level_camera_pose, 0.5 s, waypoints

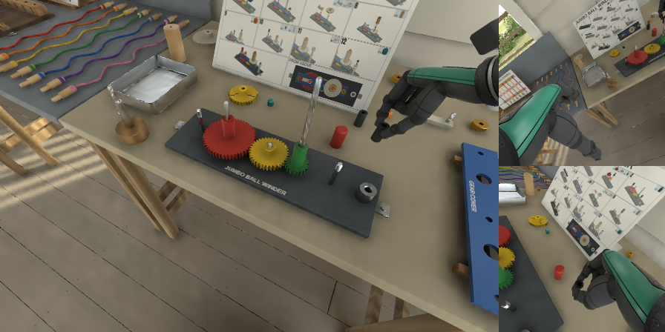R 235 278 304, -33 94 -2, -7 0 100, 6, tips 15 31 124, 16 59 125, 6 45 65, -10 42 57, -22 41 52. L -448 51 204, 9 100 -4, -44 0 -90, 96, tips 15 12 123, 21 -106 124, 4 -106 125, -13 -107 122, -28 -104 102. Base. Head 0 34. Camera 355, 0 79 61, 100 0 0
R559570326467594498493500600006t500500500i500500500m500500500r500500500l500500500 L388513301509600496456500410096t500500500i500500500m500500500r500500500l500500500 B500500500 E500500

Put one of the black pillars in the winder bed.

R559570326467594498493500600000t500508498i501494498r500499501l501499501 L388513301509600496456501410096 B380459492
